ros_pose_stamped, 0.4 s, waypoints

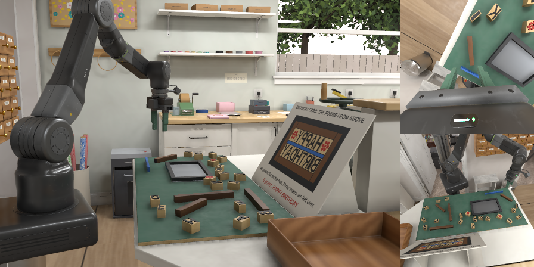R 520 322 145, -1 0 -100, 34 -94 -1, 49. Camera -27 -1054 355, 46 87 -16, 88 -47 0
pose: {position: {x: 0.5204, y: 0.3218, z: 0.1445}, orientation: {x: -0.985, y: -0.170, z: 0.005, w: 0.003}}
gripper: {position: 0.0494}

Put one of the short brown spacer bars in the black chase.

pose: {position: {x: 0.5399, y: 0.3148, z: 0.1162}, orientation: {x: -0.984, y: -0.179, z: 0.002, w: 0.002}}
